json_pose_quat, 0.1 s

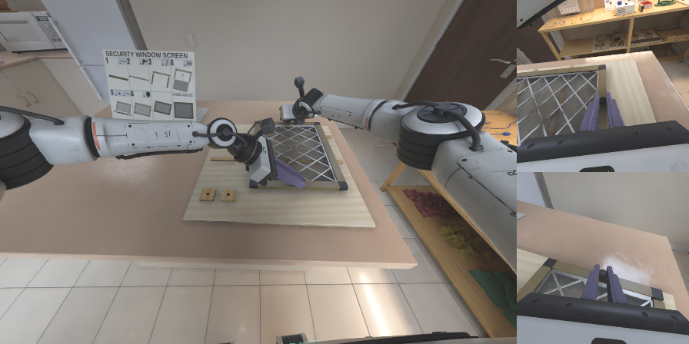R 837 -196 948, 80 4 -60, 5 -100 0, 16. L 471 -152 949, -2 -78 -63, -100 3 -1, 16. Base. Head -5 45. Camera 147 -6 1316, 71 -6 -70, -9 -100 0
{"right": {"position": [0.837, -0.196, 0.948], "rotation": [0.013, -0.895, -0.024, -0.444], "gripper": 0.016}, "left": {"position": [0.471, -0.152, 0.949], "rotation": [0.306, 0.629, -0.647, 0.303], "gripper": 0.016}, "base": [0.000, 0.000, 0.000], "head": [-0.087, 0.786]}

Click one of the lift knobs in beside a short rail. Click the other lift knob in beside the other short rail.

{"right": {"position": [0.838, -0.196, 0.929], "rotation": [0.013, -0.900, -0.023, -0.436], "gripper": 0.000}, "left": {"position": [0.471, -0.152, 0.935], "rotation": [0.305, 0.632, -0.649, 0.294], "gripper": 0.000}, "head": [-0.084, 0.786]}
